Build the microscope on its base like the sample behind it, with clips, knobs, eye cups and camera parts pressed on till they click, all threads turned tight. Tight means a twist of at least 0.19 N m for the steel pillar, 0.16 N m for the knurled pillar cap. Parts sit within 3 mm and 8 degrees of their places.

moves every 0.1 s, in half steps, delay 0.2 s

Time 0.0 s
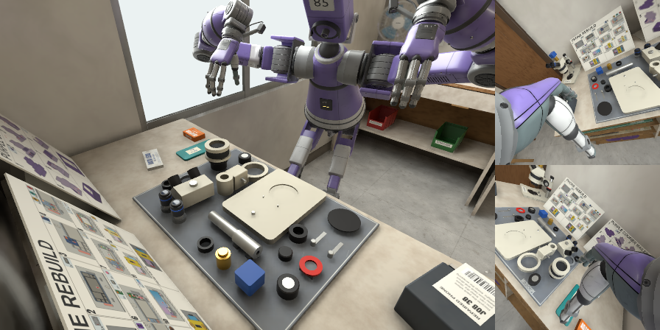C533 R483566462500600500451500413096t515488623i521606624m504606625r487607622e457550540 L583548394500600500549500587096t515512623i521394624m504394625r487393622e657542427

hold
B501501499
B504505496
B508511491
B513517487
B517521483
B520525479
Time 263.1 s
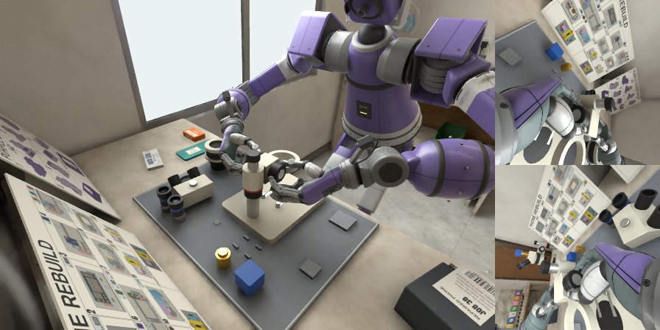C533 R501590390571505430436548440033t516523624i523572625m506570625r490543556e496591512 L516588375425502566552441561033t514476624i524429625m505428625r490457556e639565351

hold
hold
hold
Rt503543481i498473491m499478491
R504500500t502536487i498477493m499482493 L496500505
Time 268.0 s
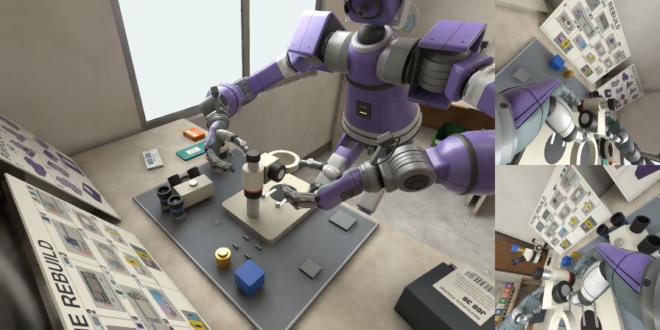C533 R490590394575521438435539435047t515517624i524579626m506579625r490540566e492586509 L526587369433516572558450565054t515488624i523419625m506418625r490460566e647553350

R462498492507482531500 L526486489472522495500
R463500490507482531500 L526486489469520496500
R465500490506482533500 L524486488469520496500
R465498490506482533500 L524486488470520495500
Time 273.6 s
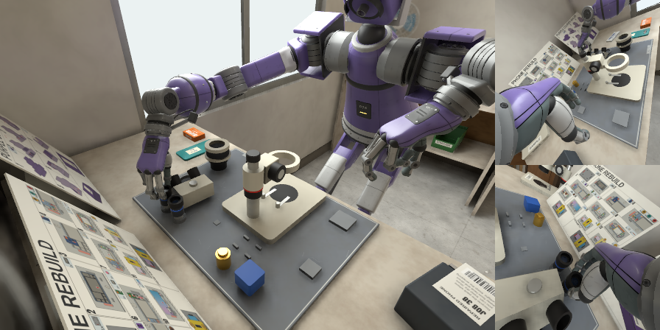C533 R444606385500600500485500401029t515525624i524570625m506568625r490541558e485565471 L565572353500600500600500507054t515488624i523419625m506418625r490460566e661542356

R472478521500510500500r500501499
R451488537500522500500
R439498545500530500500
R444504543500530500500r500501499
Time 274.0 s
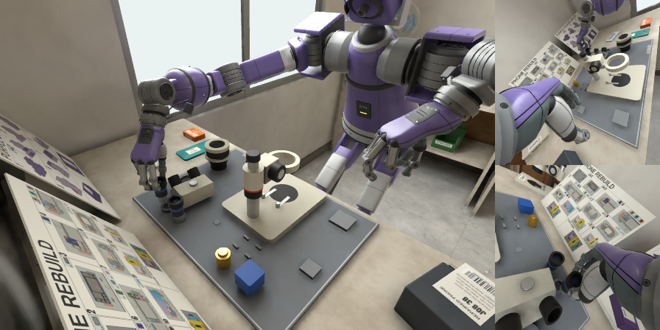C533 R438602389500600500477500403029t515525624i524570625m506568625r490542557e483563473 L565572353500600500600500507054t515488624i523419625m506418625r490460566e661542356

R455508532500524500500
R470514522500514500500
R481516514
R491512507
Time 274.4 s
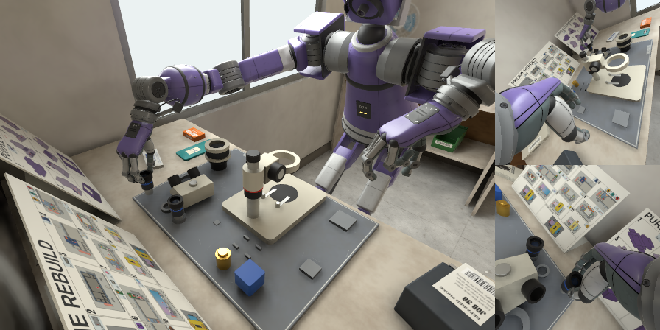C533 R428604397500600500460500408029t515525624i524570625m506568625r490543556e482563476 L565572353500600500600500507054t515488624i523419625m506418625r490460566e661542356

hold
hold
hold
R500502500
R500506500
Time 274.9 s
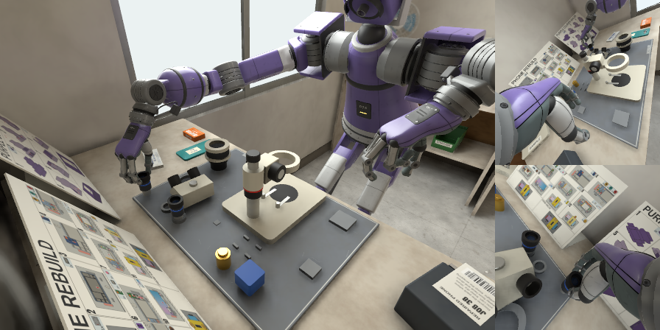C533 R426605398500600500460500408029t515525624i524570625m506568625r490543556e483563476 L565572353500600500600500507054t515488624i523419625m506418625r490460566e661542356

R500510500
R500510500
R500510500
R500510500
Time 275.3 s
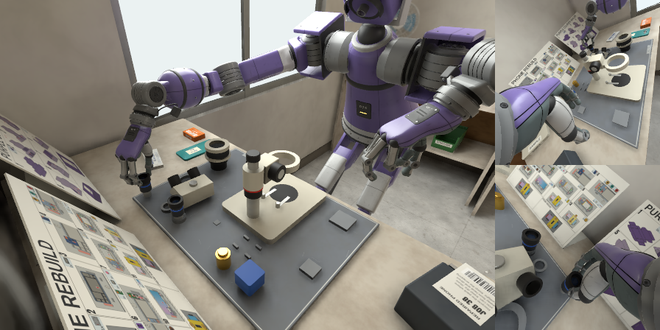C533 R426607398500600500460500408029t515525624i524570625m506568625r490543556e483564476 L565572353500600500600500507054t515488624i523419625m506418625r490460566e661542356

R500508500
R500500500
hold
hold
hold
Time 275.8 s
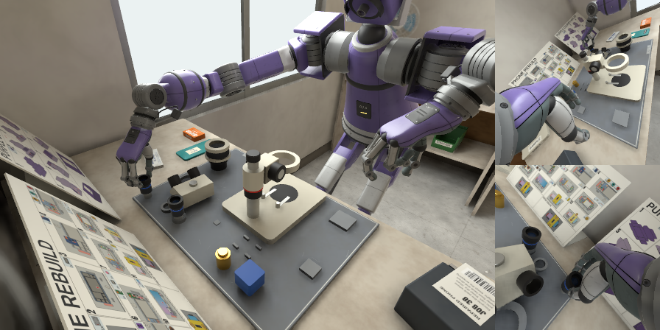C533 R426608398500600500460500408029t515525624i524570625m506568625r490543556e483564476 L565572353500600500600500507054t515488624i523419625m506418625r490460566e661542356

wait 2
Rt502526492i498485496m500486495
Rt501511498i499494499m500494498
Rt500499500i500501500m499500500
Rm500501500
Rt500499500i500502500m500502500
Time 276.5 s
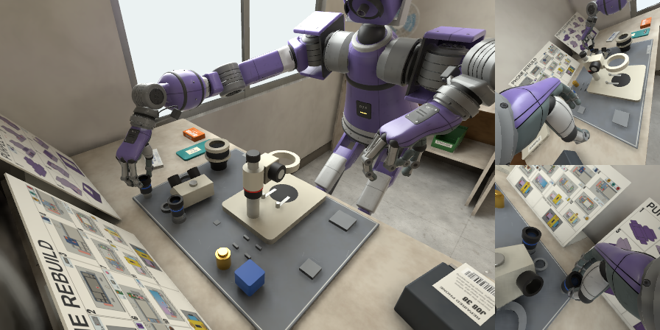C533 R426608398500600500460500408030t515524625i524570625m506569626r490543556e483564475 L565572353500600500600500507054t515488624i523419625m506418625r490460566e661542356

Rt500499500i500502500m500502500
Rt500496500i500504500m500505500
Rt500493500i500507500m500508500r500498505
Ri500505500m500506500r500497506
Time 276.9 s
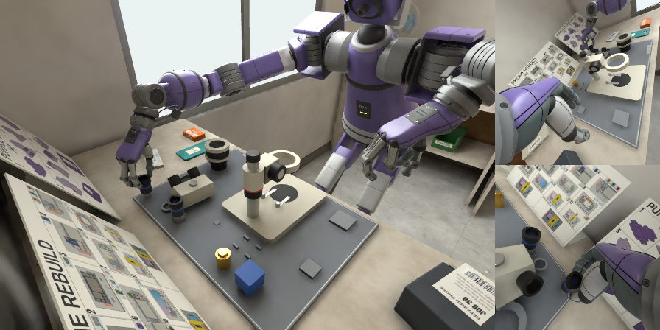C533 R426608398500600500460500408035t515522624i524573626m506571626r490543556e483564475 L565572353500600500600500507054t515488624i523419625m506418625r490460566e661542356

Rt500497500r500498508
hold
Rr500500504
hold
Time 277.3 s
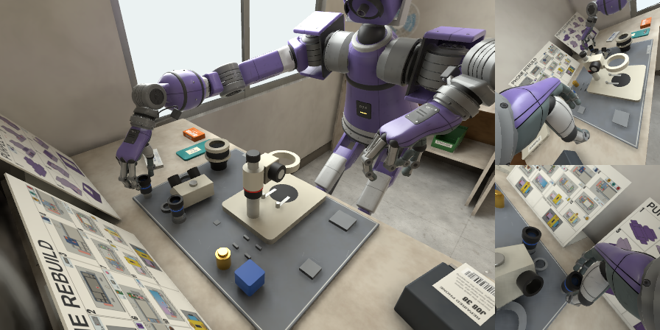C533 R426608398500600500460500408047t515516624i524578626m506578626r490540563e483564476 L565572353500600500600500507054t515488624i523419625m506418625r490460566e661542356

hold
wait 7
R500486500
R502470501t500499500i499501500m500501500
R513458510t500493500i499507500m500507500
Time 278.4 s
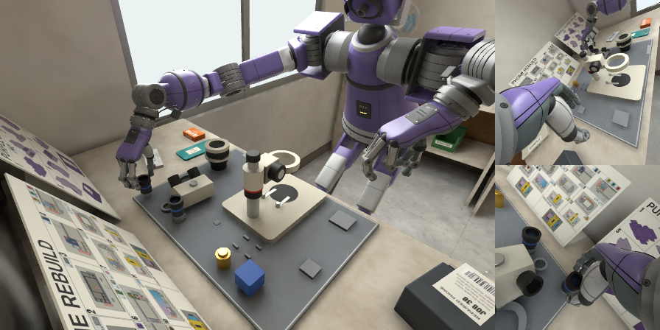C533 R426608398500600500460500408047t515516624i524578626m506578626r490540566e483564476 L565572353500600500600500507054t515488624i523419625m506418625r490460566e661542356

R530456523500498500500t500488500i500512500m500512500
R549464539500496500500t500484500i500516500m500516500
R569476555501494498500t500483500i500516500m500516500
R579480561501494498500
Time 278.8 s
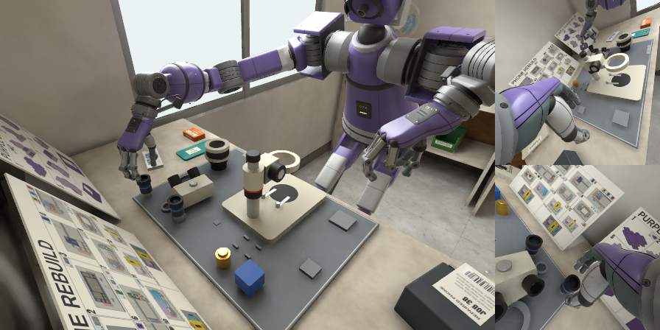C533 R431599401500600500461500408065t515507625i524588626m506587626r490540566e481564485 L565572353500600500600500507054t515488624i523419625m506418625r490460566e661542356

R581482562501492498500m500505499
R581482562501492498500e509494592
R579484561499494497500e510482588
R581482562499494497500
